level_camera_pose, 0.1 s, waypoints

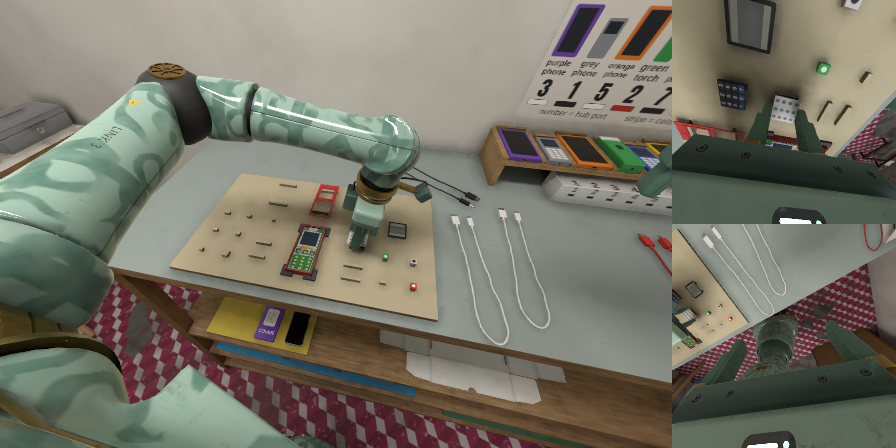R 341 141 156, 0 100 0, 88 0 -47, 110. L 44 399 341, -17 98 4, -22 0 -98, 33. Base. Head 28 47. Camera 438, 0 73 68, 100 0 0
R585535289500600500588500453110 L511600335483598504478500402033 B500500500 E500500

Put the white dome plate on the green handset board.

L497597329484599503479500402031
